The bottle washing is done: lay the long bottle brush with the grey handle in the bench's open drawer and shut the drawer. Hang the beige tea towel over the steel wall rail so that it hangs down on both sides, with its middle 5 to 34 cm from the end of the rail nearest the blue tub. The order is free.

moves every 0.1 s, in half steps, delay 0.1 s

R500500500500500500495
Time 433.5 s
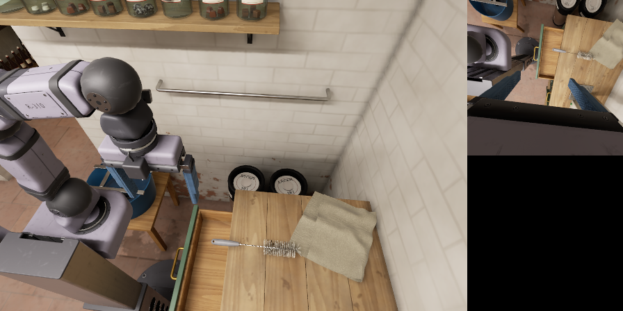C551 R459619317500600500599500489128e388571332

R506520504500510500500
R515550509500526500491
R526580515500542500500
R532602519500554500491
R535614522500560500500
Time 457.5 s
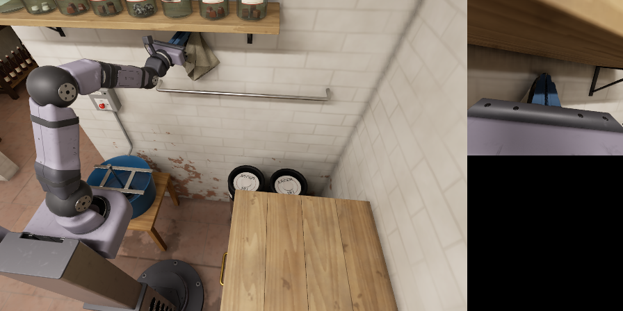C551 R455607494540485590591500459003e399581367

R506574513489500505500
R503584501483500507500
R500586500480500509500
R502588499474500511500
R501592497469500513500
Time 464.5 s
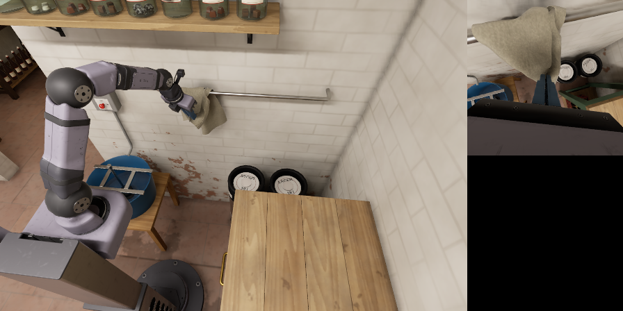C551 R451691456519592535587500451003e405585372

R505574548500496500500
R505570546500496500500
R503558538
R503542527502498499500
R502520514502498499500
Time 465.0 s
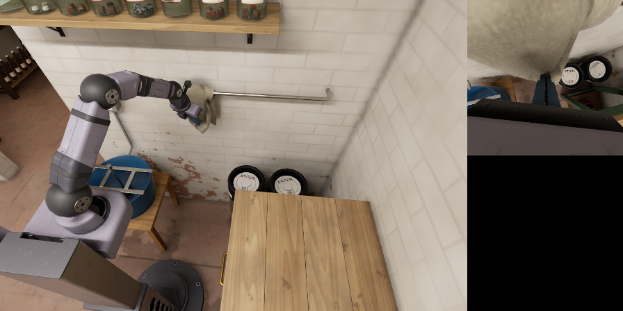C551 R452706466518592535589500454003e410598384

hold
R500500500
hold
hold
hold
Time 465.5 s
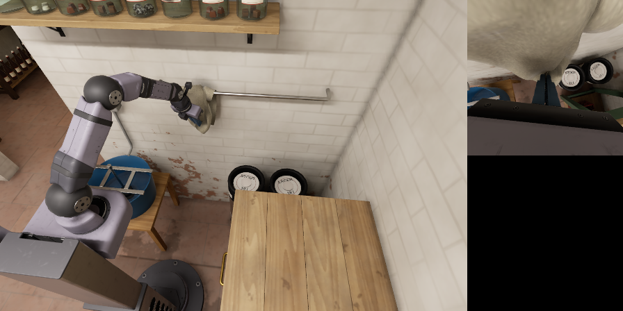C551 R452706466518592535589500454003e410599385

R499498498
R498496496
R498498496
hold
hold
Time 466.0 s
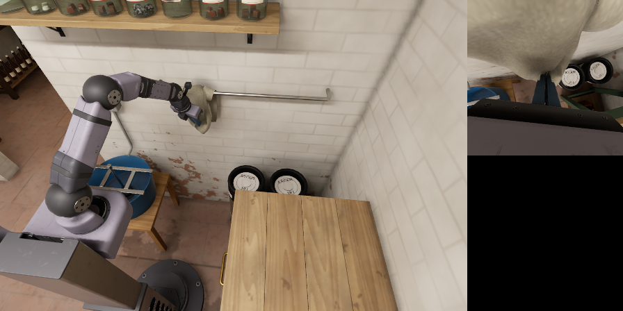C551 R452706466518592535589500454003e410598384

hold
R500498500500500500540
R500498500500500500540
R499496498500500500540
R499494498500500500525
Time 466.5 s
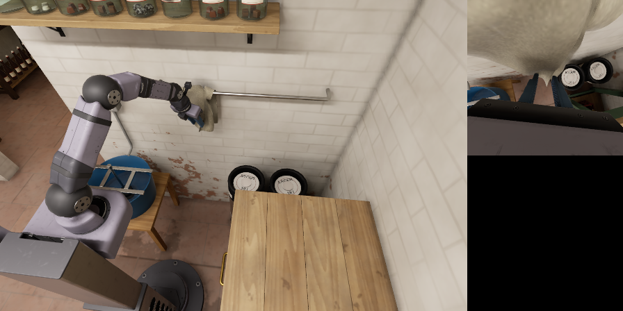C551 R452706466518592535589500454045e410598384

R498490494500500500518
R489482479498500501500
R481472460496500502503
R473462446494500502500
R469456439494500502503
